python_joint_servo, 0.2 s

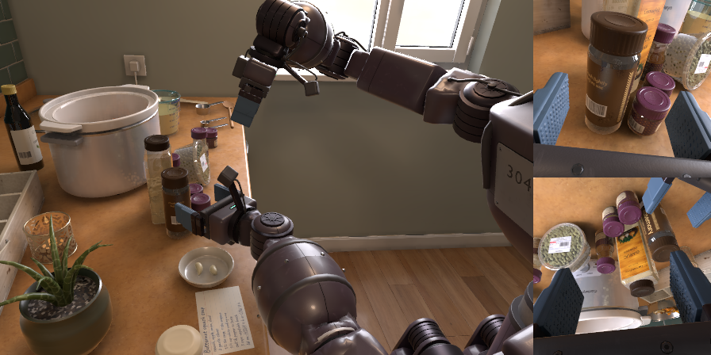R joints 91 76 -46 113 -94 97 69, 638 -254 251, 34 -1 -94, 20 98 6, 79. L joints 83 27 -70 89 159 33 91, 725 -172 93, 71 -70 -4, -70 -71 0, 88. Torso joints 176. Camera 673 437 484, -10 -87 -48, -99 10 4
right.servo_j([1.588, 1.322, -0.807, 1.966, -1.646, 1.696, 1.208])
right.gripper.move(0.079)
left.servo_j([1.449, 0.467, -1.229, 1.556, 2.783, 0.581, 1.589])
left.gripper.move(0.088)
torso.move(0.176)

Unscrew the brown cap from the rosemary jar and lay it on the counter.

right.servo_j([1.587, 1.323, -0.807, 1.964, -1.646, 1.695, 1.205])
left.servo_j([1.449, 0.468, -1.229, 1.557, 2.783, 0.581, 1.589])
